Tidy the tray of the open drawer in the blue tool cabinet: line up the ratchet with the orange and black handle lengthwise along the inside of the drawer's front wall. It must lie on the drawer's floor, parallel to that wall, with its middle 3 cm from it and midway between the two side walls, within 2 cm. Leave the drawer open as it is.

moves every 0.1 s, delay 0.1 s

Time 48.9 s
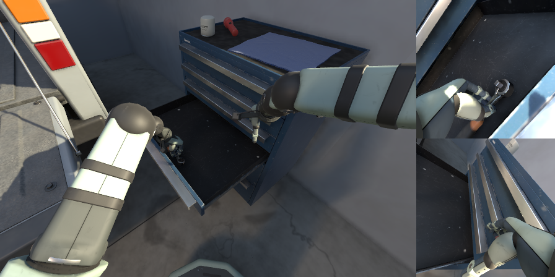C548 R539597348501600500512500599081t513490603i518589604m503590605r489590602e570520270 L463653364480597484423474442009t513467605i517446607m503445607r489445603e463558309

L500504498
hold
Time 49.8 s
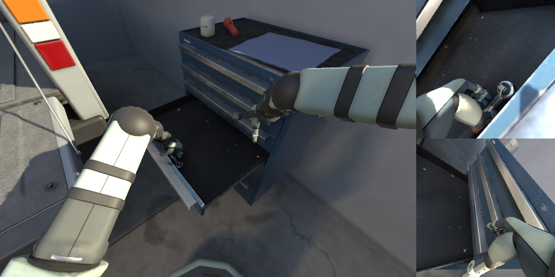C548 R539597348500600500512500599081t513490603i518589604m503590605r489590602e570520270 L462656363480597484423474442025t512479603i518439607m503443607r489436602e463560310

Lt500501503i500504498r500505500
Li500505499
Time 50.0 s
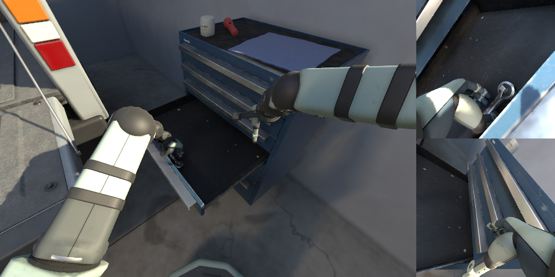C548 R539597348500600500512500599081t513490603i518589604m503590605r489590602e570520270 L462656364480597484422474442028t513481602i518438606m503442607r489436602e463560309

Lr500502500
Lt500500501
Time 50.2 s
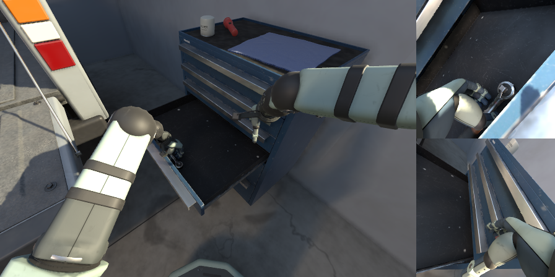C548 R539597348500600500512500599081t513490603i518589604m503590605r489590602e570520270 L462656363479597484423474442026t512481604i518441605m503443606r489439602e463560310

Lt500500501
hold
Lt500500501
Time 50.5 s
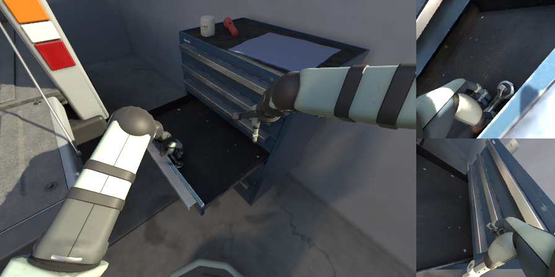C548 R539597348500600500512500599081t513490603i518589604m503590605r489590602e570520270 L462656363480597484423474442025t512481606i518443605m503443606r489440602e463560310

L500498499t500498499m500500499r500502500
L502490501t500501499i500497500m500496499r500499500
L504480503t500505498i500493500m500493499r500495500
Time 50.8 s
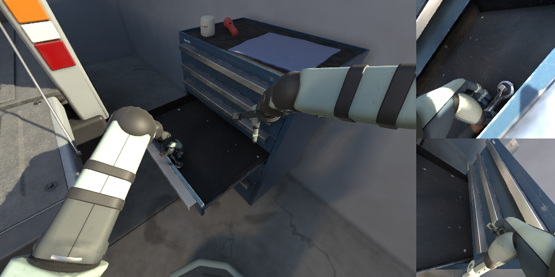C548 R539597348500600500512500599081t513490603i518589604m503590605r489590602e570520270 L462656363480597484423474442025t512480606i518443605m503443606r489440602e463560310

L509468506t500509499i500490500m500490500r500491500
L512459508t500511500i500489500m500489500r500489500
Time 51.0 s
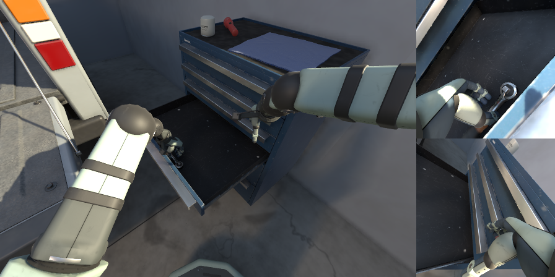C548 R539597348501600500512500599081t513490603i518589604m503590605r489590602e570520270 L463652364480597484423474442028t512481605i518440605m503440605r489439602e463558309

L513453509t500512500i500489500m500488500r500489500
L511451508t500512500i500489500m500489500r500489500
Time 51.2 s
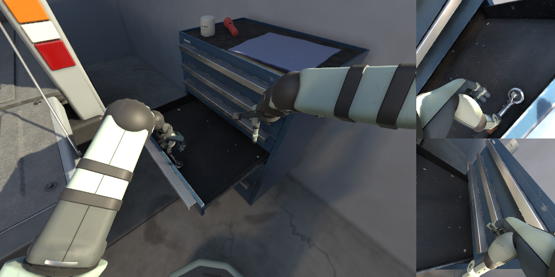C548 R539597348501600500512500599081t513490603i518589604m503590605r489590602e570520270 L465644366480597484423474442041t512487604i518434605m503434605r489433602e464554307

L508451505
L505451503m500496500
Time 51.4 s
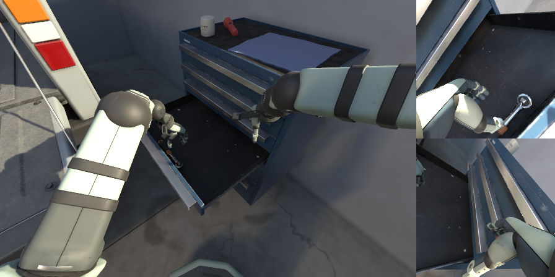C548 R539597348500600500512500599081t513490603i518589604m503590605r489590602e570520270 L468634368479597484423474442055t512494605i518427605m503426605r489426603e463549306

L502458501
L501468499
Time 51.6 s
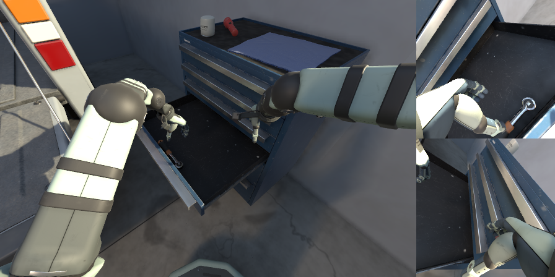C548 R539597348500600500512500599081t513490603i518589604m503590605r489590602e570520270 L469624369480597484423474442063t512498605i518423605m503423605r489422602e463544304

L500483499
hold
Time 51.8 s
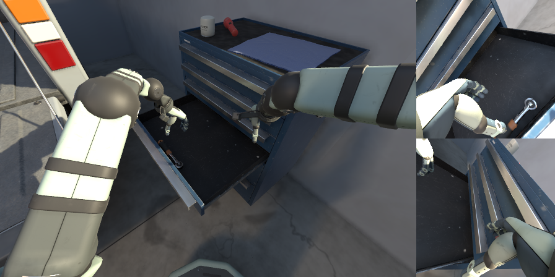C548 R539597348500600500512500599081t513490603i518589604m503590605r489590602e570520270 L469617369480597484422474442064t512499604i518423605m503423605r489422602e462541302

hold
hold
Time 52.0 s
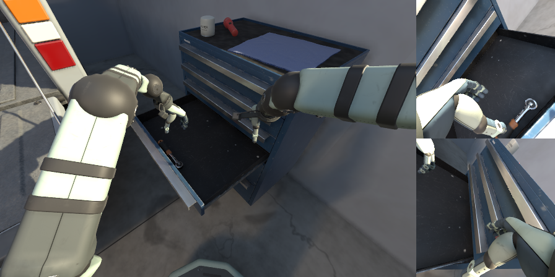C548 R539597348500600500512500599081t513490603i518589604m503590605r489590602e570520270 L469616369480597484422474442064t512499604i518423605m503423605r489422602e461540302

hold
hold
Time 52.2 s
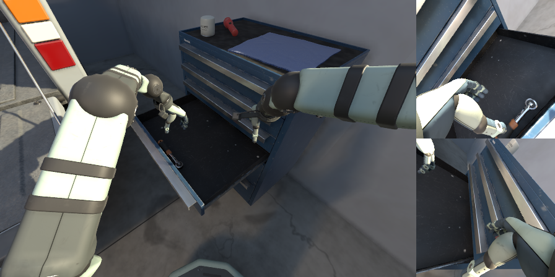C548 R539597348500600500512500599081t513490603i518589604m503590605r489590602e570520270 L469616369480597484422474442064t512499604i518423605m503423605r489422602e461540302

hold
hold
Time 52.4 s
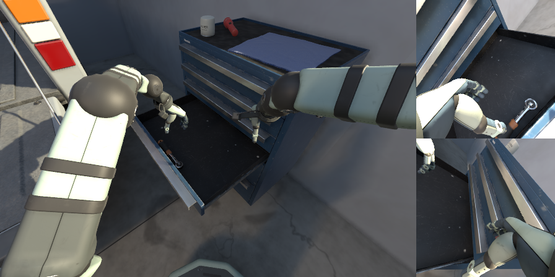C548 R539597348500600500512500599081t513490603i518589604m503590605r489590602e570520270 L469616369480597484422474442064t512499604i518423605m503423605r489422602e461540302

hold
hold
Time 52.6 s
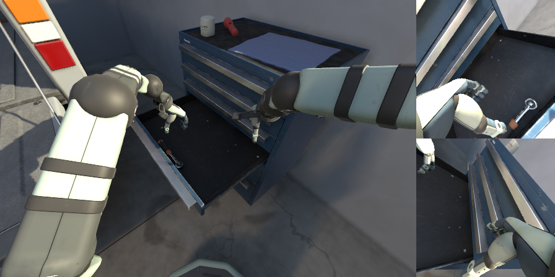C548 R539597348501600500512500599081t513490603i518589604m503590605r489590602e570520270 L469616369480597484422474442064t512499604i518423605m503423605r489422602e461540302

hold
hold
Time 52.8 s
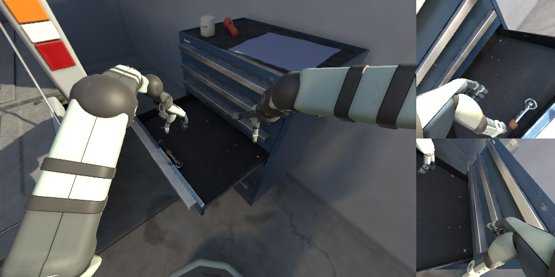C548 R539597348500600500512500599081t513490603i518589604m503590605r489590602e570520270 L469616369480597484422474442064t512499604i518423605m503423605r489422602e461540302

done
